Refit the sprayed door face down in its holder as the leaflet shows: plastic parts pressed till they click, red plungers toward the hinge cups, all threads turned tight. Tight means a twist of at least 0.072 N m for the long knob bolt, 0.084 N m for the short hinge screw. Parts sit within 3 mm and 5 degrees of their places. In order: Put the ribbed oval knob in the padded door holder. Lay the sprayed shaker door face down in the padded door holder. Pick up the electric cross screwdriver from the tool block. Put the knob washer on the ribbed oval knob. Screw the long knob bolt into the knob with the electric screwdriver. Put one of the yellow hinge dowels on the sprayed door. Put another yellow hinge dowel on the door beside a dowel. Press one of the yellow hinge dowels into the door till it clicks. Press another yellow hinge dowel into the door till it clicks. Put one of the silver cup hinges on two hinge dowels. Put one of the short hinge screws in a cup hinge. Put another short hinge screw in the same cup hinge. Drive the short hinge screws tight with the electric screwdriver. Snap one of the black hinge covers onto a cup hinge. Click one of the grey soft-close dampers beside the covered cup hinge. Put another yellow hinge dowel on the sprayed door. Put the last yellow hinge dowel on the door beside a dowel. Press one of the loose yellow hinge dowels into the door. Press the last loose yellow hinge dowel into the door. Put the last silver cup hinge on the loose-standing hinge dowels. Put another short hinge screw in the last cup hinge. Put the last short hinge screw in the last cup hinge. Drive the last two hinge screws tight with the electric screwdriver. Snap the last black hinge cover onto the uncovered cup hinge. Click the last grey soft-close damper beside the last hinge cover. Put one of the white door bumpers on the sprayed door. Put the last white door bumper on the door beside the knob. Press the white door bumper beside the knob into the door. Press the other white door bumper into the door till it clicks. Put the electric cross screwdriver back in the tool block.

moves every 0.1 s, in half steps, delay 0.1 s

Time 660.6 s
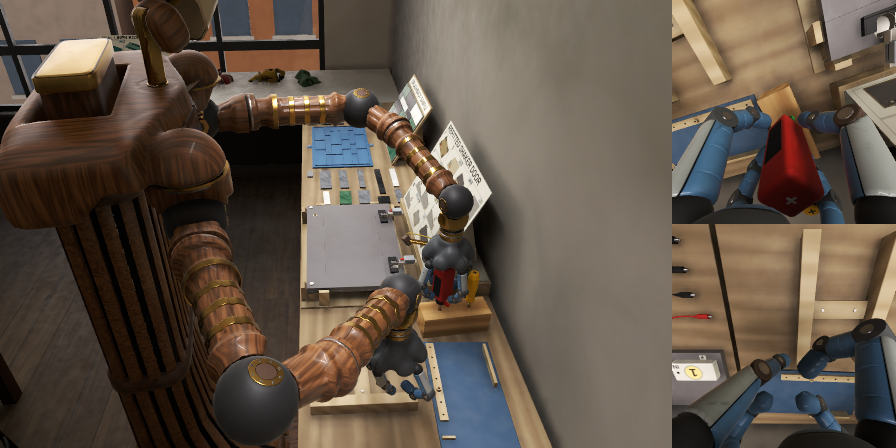C535 R531744434500600500567500574015t500500678i534500632m500534632r466500632e473643353 L571739511500600502453499588060t500541678i539500677m500461678r460501678e515644595

Lt500501501i502500501
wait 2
L498494501
L498478501
L496460501e501480497
L497448503e500474500
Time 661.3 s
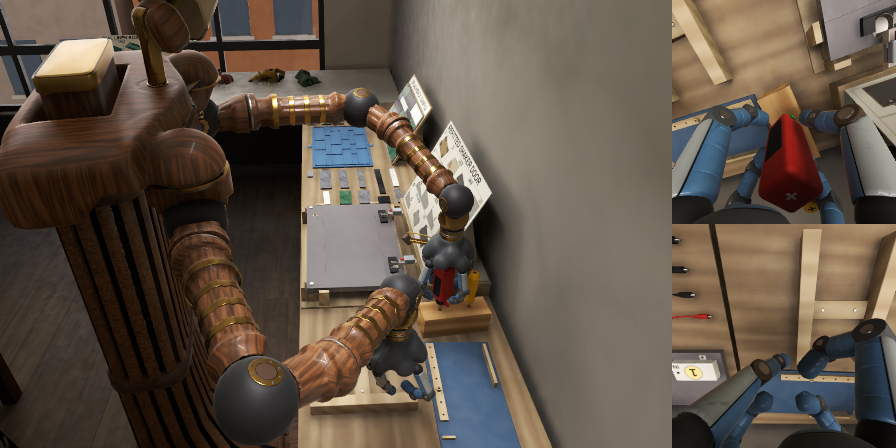C535 R531744434500600500567500574015t500500678i534500632m500534632r466500632e473643353 L571737511500600502453499588065t500543679i542500679m500458679r458500679e515643596

L499446503e499472498
L498456501e499476496
L498466501e499484496
L498478501e501498496
Le501506496
